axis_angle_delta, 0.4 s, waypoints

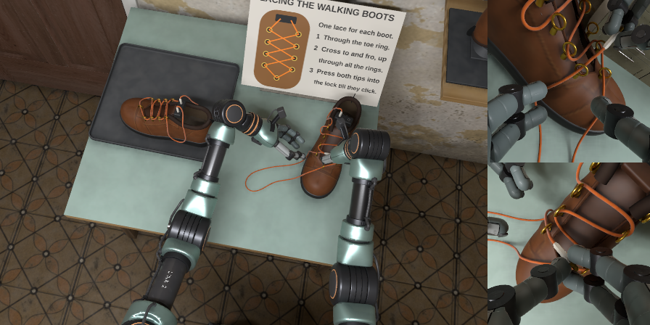R 697 1 888, 18 25 -95, 71 -71 -5, 0, tips 0 -7 146, 12 7 147, -12 2 146. L 698 96 854, 14 -82 -55, -79 -43 44, 36, tips 0 27 146, 12 -26 147, -12 -26 147. Base. Camera 133 41 2144, 34 13 -93, 38 -93 1

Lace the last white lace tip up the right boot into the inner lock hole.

right position: 0.0 -0.2 0.3; rotation: 0.95 -0.16 -0.28 1.8; thumb: 0.0 0.7 -0.3; index: 0.0 -0.6 -0.2; middle: 0.0 -0.4 -0.2
left position: 0.1 -0.3 0.5; rotation: 0.46 -0.87 -0.20 5.1; gripper: 3.6; thumb: 0.0 0.0 0.0; index: 0.0 0.0 0.0; middle: 0.0 0.0 0.0
base: 0.0 0.0 0.0
